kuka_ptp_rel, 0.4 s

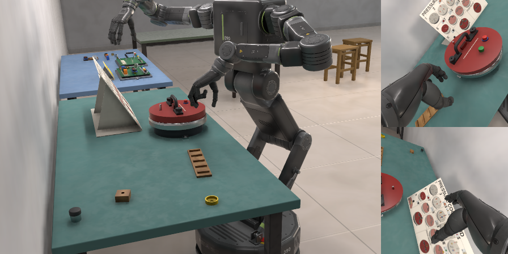R joints 72 83 -46 119 91 -78 16, 393 -346 358, 0 0 -100, 94 34 0, 96, tips 15 -12 123, 21 106 124, 4 106 125, -13 107 122, -28 104 102. L joints 69 59 -85 135 52 -56 36, 341 119 152, 0 0 -100, -69 72 0, 50, tips 15 -14 125, 24 -79 126, 6 -79 126, -10 -40 66, -22 -39 60. Torso joints 350. Base. Camera 1301 1299 609, -57 -75 -34, -79 61 -5

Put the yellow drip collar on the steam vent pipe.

L: PTP_REL {A1 -0.72, A2 9.07, A3 2.10, A4 -8.32, A5 5.78, A6 5.52, A7 -5.53}
L: GRIP(50.0)
